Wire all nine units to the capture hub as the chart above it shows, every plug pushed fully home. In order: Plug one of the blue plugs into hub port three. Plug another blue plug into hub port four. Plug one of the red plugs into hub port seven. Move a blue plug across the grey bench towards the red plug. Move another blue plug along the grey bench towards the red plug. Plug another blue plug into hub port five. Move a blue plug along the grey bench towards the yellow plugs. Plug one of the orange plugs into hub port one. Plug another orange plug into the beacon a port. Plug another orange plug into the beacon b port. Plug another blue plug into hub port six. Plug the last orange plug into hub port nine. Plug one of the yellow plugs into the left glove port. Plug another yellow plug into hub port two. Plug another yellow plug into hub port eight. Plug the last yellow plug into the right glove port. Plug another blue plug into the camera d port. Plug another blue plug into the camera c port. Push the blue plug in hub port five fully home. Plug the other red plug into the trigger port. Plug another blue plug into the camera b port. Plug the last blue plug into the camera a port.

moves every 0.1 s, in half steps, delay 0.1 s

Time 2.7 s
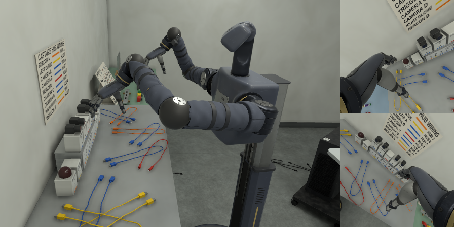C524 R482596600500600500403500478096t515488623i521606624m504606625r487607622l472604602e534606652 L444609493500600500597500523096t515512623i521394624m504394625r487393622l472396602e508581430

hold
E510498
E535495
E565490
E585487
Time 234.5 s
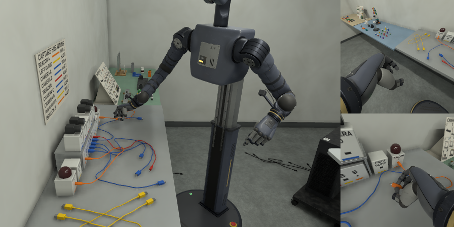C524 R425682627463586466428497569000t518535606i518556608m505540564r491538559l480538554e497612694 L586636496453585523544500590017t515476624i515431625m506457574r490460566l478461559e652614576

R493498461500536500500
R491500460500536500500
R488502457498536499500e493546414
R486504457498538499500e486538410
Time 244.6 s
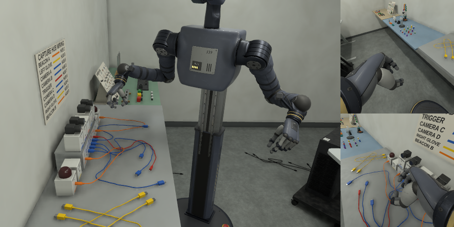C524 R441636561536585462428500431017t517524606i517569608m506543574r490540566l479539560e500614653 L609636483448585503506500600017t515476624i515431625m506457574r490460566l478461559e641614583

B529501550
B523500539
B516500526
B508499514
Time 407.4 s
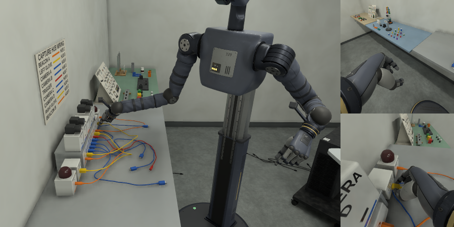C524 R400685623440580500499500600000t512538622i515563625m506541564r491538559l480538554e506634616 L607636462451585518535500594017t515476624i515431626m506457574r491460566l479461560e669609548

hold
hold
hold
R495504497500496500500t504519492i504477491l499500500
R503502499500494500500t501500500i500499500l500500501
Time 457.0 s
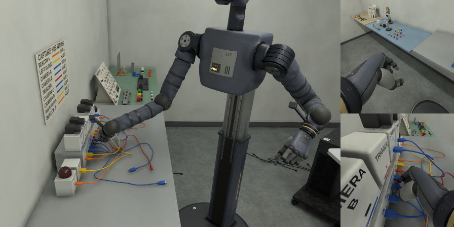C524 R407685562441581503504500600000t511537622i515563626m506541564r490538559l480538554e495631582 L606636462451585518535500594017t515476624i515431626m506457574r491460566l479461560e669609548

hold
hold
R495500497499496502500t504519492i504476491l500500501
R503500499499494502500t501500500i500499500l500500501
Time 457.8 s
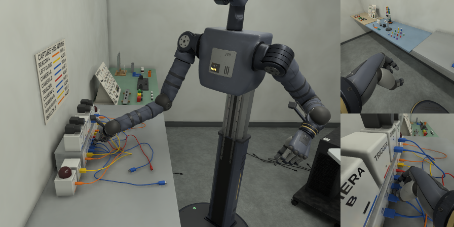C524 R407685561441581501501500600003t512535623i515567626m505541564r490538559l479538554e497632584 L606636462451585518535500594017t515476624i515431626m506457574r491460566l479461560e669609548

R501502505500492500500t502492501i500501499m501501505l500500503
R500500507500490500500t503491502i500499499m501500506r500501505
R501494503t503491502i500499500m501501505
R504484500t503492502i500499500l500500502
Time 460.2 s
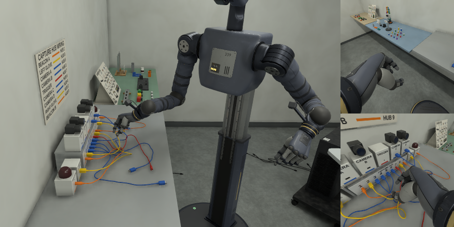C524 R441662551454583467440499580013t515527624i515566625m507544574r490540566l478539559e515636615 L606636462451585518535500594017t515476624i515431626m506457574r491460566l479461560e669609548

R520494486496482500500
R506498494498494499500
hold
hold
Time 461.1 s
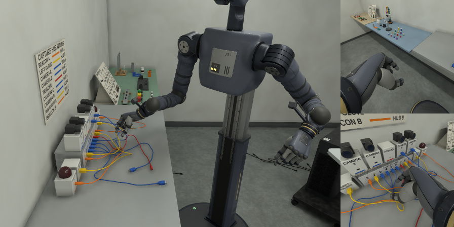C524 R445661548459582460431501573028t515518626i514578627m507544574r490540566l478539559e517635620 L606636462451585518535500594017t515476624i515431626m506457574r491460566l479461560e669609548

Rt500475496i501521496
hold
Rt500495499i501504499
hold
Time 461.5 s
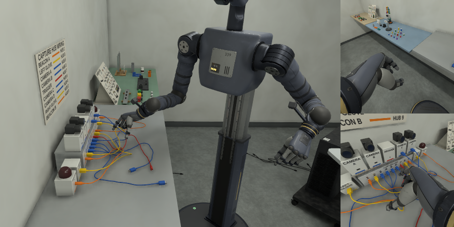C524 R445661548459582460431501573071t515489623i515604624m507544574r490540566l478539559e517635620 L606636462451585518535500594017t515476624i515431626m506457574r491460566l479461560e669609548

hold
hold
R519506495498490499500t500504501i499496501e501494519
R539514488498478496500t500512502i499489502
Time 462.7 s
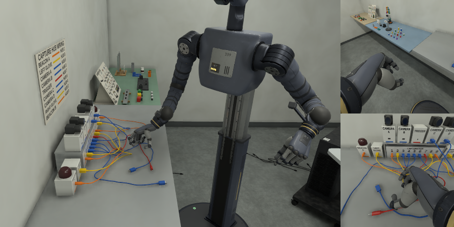C524 R471678538490583445401500517028t516516608i516575608m507544574r490540566l478539559e516627638 L606636462451585518535500594017t515476624i515431626m506457574r491460566l479461560e669609548

R541526484499454502500t501510499i501495500e457476524
R536524486498458499500t500501499i501498499
R529526482499468497500t500504498i502490496m500500498r500500498l501500498
R525528480500480496500t500499500i500497500m499500500r500499500l501500500
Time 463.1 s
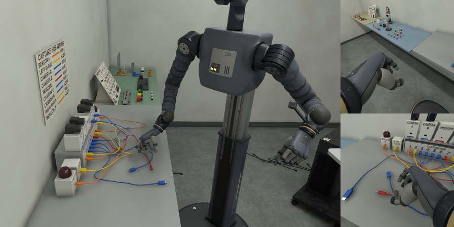C524 R481684535508583445401498484016t517525606i518568607m507544574r490540566l478539559e508623643 L606636462451585518535500594017t515476624i515431626m506457574r491460566l479461560e669609548

R515516486t500502500r500500501
R505504496500498500500i499500501m500500501r500500501l500500501
Rt501510497i502491496m500500498r500501498l500500498
Rt501501500i500501500m501500500r499500500l500500501
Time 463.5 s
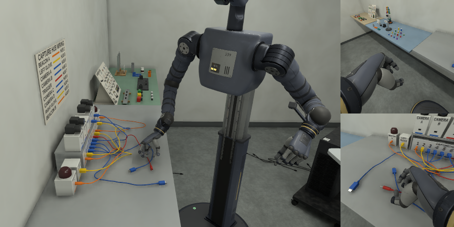C524 R484687532512583445403500477012t517527606i518564607m506544574r490540566l479539559e507623641 L606636462451585518535500594017t515476624i515431626m506457574r491460566l479461560e669609548

Rm500500501l500500501
Rt500496502r500500501
R500500496
R504506481
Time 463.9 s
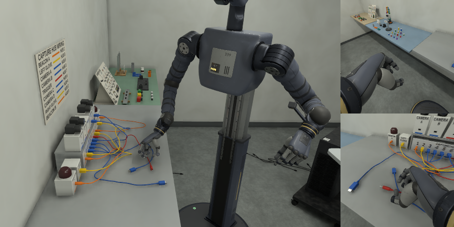C524 R483687532512583445403500478011t518528606i518566607m506543574r490540566l479539560e507623641 L606636462451585518535500594017t515476624i515431626m506457574r491460566l479461560e669609548

R508512466
R509520464
R507526467
R506526478e505514475
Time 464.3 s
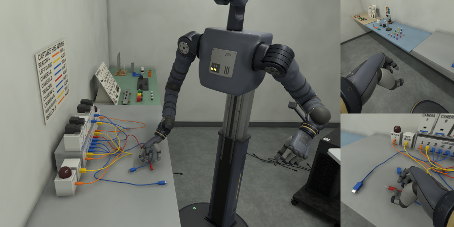C524 R485690526512583445403500478012t518528607i518566607m506543574r490540566l479539560e509627636 L606636462451585518535500594017t515476624i515431626m506457574r491460566l479461560e669609548

R504524489
R499520497
R499516502
R500510500
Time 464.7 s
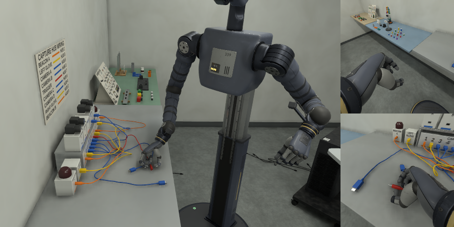C524 R486695523512583445403500478012t518528607i518566607m506543574r490540566l479539560e510630631 L606636462451585518535500594017t515476624i515431626m506457574r491460566l479461560e669609548

R500506500
R500504500
hold
hold
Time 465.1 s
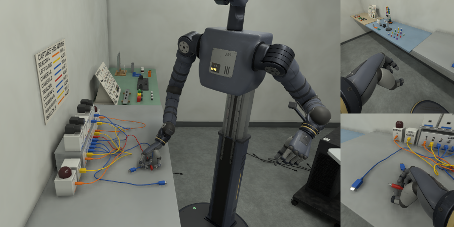C524 R486696523512583445403499478012t518528607i518566607m506543574r490540566l479539560e511630631 L606636462451585518535500594017t515476624i515431626m506457574r491460566l479461560e669609548

hold
Rt500504500i500496500
R500504500t500505500i500495500
hold
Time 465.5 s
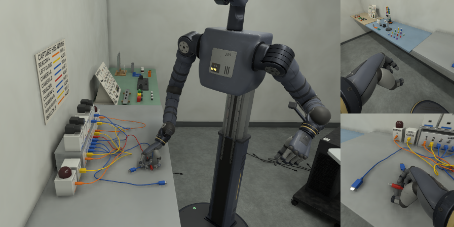C524 R486696523512583445403499478009t518529607i518564608m506543574r490540566l479539560e511630631 L606636462451585518535500594017t515476624i515431626m506457574r491460566l479461560e669609548

Rt500503500i501495500
Ri501495500
Rt500502500i501495500
Rt500502500i500495500
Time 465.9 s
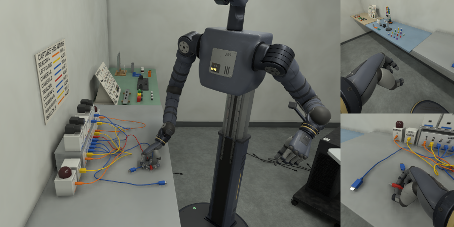C524 R486696523512583446403499478003t518533607i519558608m506543574r490540566l479539560e511630631 L606636462451585518535500594017t515476624i515431626m506457574r491460566l479461560e669609548

Rt500503498i500496498
Rt501513493i502488493m500500497r500500498l500500498
Rt503521486i505481486r500500497
Rt503523486i505479485m500500497l501500497
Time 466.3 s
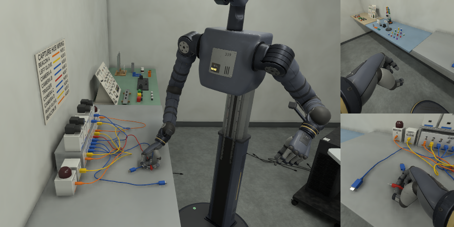C524 R486696523512583446403499478000t518535606i519556608m506543573r490541565l479539559e511630631 L606636462451585518535500594017t515476624i515431626m506457574r491460566l479461560e669609548

Rm500500497r500500497
R502502501507500500500t503522485m500500497r500500497l501501498
R502502501513500501500t503523485i505478484m500500497l500500498
R500502500511500501500m500500497r500500497l500500498
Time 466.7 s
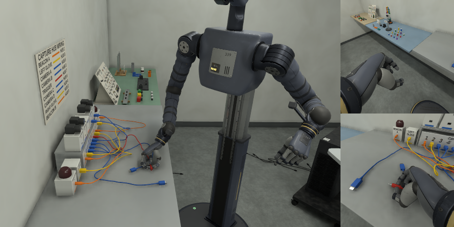C524 R486697523512585449403500477000t518535606i518556608m506544569r490540561l479540556e510630630 L606636462451585518535500594017t515476624i515431626m506457574r491460566l479461560e669609548

Rt503521487i505480486m500500497l500500498
Rt503523485i505478484m500500497r500501497l500501498
Rm500500497l500501498
Rr500501498l500501498
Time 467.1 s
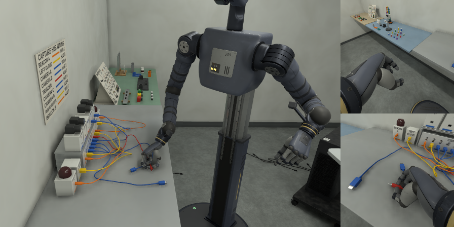C524 R486697524511587451403500477000t518536606i519556608m506544565r490541558l479540553e509630629 L606636462451585518535500594017t515476624i515431626m506457574r491460566l479461560e669609548

Rm500501498r499501498
hold
Rm499496500r500496502l502497503
hold
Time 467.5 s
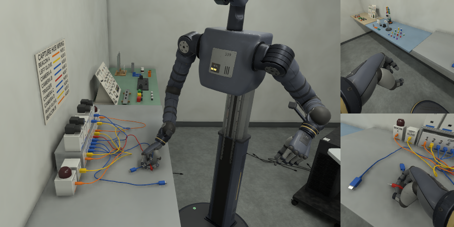C524 R486697523511587451403500477000t518536606i519556608m506544563r490542556l478541552e509630629 L606636462451585518535500594017t515476624i515431626m506457574r491460566l479461560e669609548

hold
hold
hold
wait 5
R500500500
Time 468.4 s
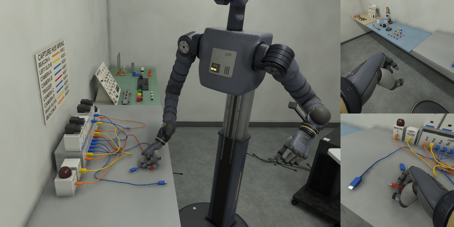C524 R486697524511587451403500477000t518536606i519556608m505540564r490538559l480538554e509630629 L606636462451585518535500594017t515476624i515431626m506457574r491460566l479461560e669609548

R500496500
R500488500
R499478502
R493464505500502500500
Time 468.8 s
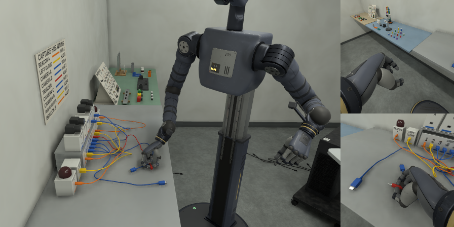C524 R486695524512587451403500477000t518536606i519556609m505540564r490538559l480538554e509630630 L606636462451585518535500594017t515476624i515431626m506457574r491460566l479461560e669609548

R483454509500506500500e482488515
R475450516500516500500
R467452521500526500500
R464456523500532500500
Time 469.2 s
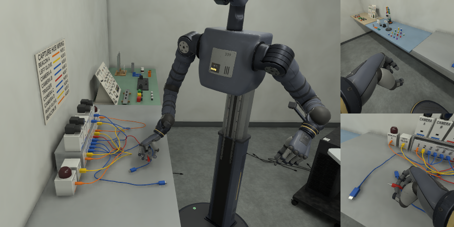C524 R481685526507587451401500486000t518536607i518556609m505540564r490538559l480538554e507628633 L606636462451585518535500594017t515476624i515431626m506457574r491460566l479461560e669609548

R461458524500534500500
R460462526500536500500e516506493
R460466526500536500500e513508489
R460470526500536500500e516512484
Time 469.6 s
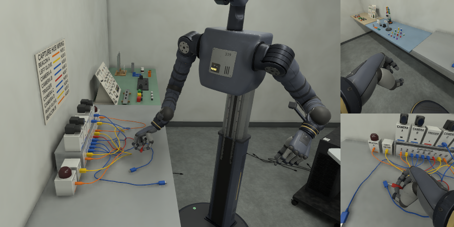C524 R472676532494587450401501513000t518536607i518556609m505540564r490538559l480538554e511629633 L606636462451585518535500594017t515476624i515431626m506457574r491460566l479461560e669609548

R460474526500536500500e516514479
R458474525502536501500e514512476
R460476526502536501500e511512472
R460478526502536501500
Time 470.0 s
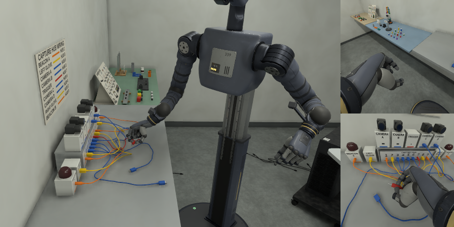C524 R462669538481587454408501540000t518536607i518556609m505540564r490538559l480538554e514632629 L606636462451585518535500594017t515476624i515431626m506457574r491460566l479461560e669609548

R458480525502536501500
R458482525500536500500
R459486527500536500500
R457486526502534501500e492510466
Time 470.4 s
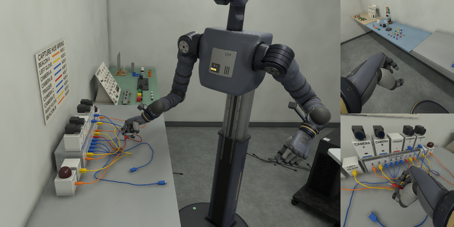C524 R453665544469587461423501563000t518536607i518556609m505540564r490538559l480538554e516634622 L606636462451585518535500594017t515476624i515431626m506457574r491460566l479461560e669609548

R458488525502534501500e487508463
R457490526502536501500e489506459
R456490525500536500500e487506458
R456492525500536500500e483504458
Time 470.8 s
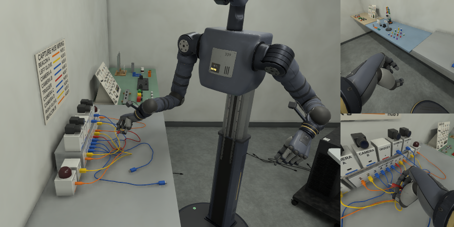C524 R443663550459587472442500582000t518536607i518556609m505540564r490538559l480538554e514636614 L606636462451585518535500594017t515476624i515431626m506457574r491460566l479461560e669609548

R456494525500536500500
R456496525500536500500
R453500526502536501500
R449502524502534501500
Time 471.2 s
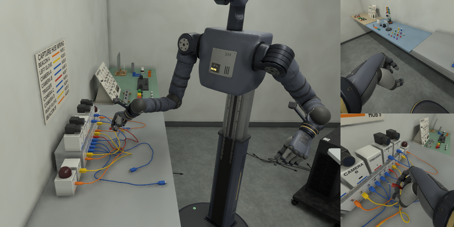C524 R432662556453587484467500595000t518536607i518556609m505540564r490538559l480538554e510637604 L606636462451585518535500594017t515476624i515431626m506457574r491460566l479461560e669609548

R447504525499534502500
R442510525499526502500e460490473
R439514523500516500500e457488482
R444514517500508500500e464488486
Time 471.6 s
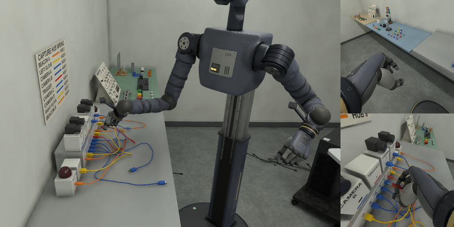C524 R420664562450586494489500599000t518536607i518556609m505540564r490538559l480538554e503635596 L606636462451585518535500594017t515476624i515431626m506457574r491460566l479461560e669609548

R456516509
R476510502
hold
R502498501
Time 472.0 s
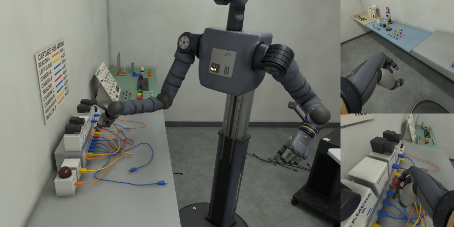C524 R411666563450586496491500600000t518536607i518556609m505540564r490538559l480538554e497633594 L606636462451585518535500594017t515476624i515431626m506457574r491460566l479461560e669610548

hold
hold
hold
R496500500501500494500
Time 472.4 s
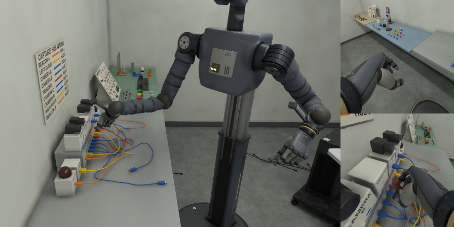C524 R412666564450586495491500600000t518536607i518556609m505540564r490538559l480538554e497633594 L606636462451585518535500594017t515476624i515431626m506457574r491460566l479461560e669610548

R494500499502502485500
R494498499501502482500
R494498499501502482500
R493498500502502485500
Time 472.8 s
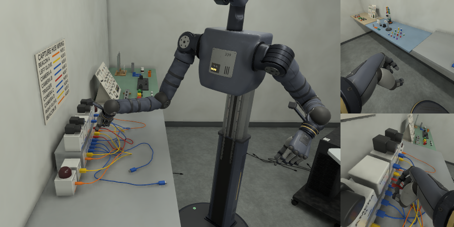C524 R411666564459591497492500600000t518536607i518556609m505540564r490538559l480538554e494632591 L606636462451585518535500594017t515476624i515431626m506457574r491460566l479461560e669610548

R493500500502502485500
R494498499500500491500
R494498499
R493500500
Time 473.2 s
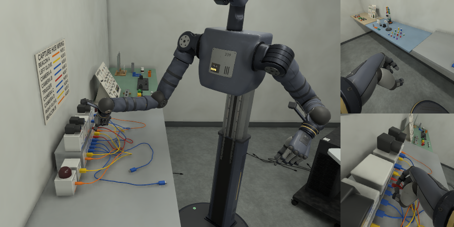C524 R410666564467594498493500600000t518536607i518556609m505540564r490538559l480538554e490630588 L606636462451585518535500594017t515476624i515431626m506457574r491460566l479461560e669610548

R491500500
R491500500
R489498499500500500500
hold
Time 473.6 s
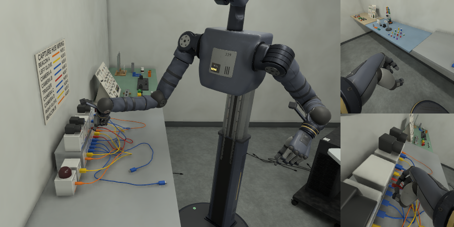C524 R409666564467594498493500600000t517536607i518556609m505540564r490538559l480538554e489629588 L606636462451585518535500594017t515476624i515431626m506457574r491460566l479461560e669610548

R489500499
hold
hold
hold
hold
